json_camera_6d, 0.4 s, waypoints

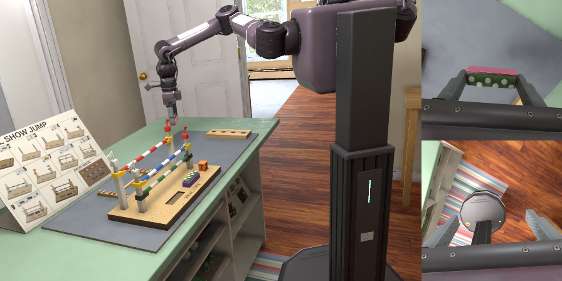R 515 -347 1585, 11 93 34, 98 -16 10, 110. L -159 -97 1498, 11 93 34, 4 -35 94, 79. Base. Camera 1379, -11 -93 -34
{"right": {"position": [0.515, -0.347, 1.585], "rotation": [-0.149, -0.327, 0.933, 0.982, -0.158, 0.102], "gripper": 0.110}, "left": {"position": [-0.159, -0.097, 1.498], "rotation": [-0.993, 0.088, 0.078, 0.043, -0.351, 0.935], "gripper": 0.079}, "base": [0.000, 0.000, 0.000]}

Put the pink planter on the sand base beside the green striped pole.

{"right": {"position": [0.515, -0.347, 1.585], "rotation": [-0.149, -0.327, 0.933, 0.982, -0.158, 0.102], "gripper": 0.110}, "left": {"position": [-0.200, -0.063, 1.365], "rotation": [-0.981, 0.053, 0.186, 0.155, -0.354, 0.922], "gripper": 0.069}, "base": [0.000, 0.000, 0.000]}
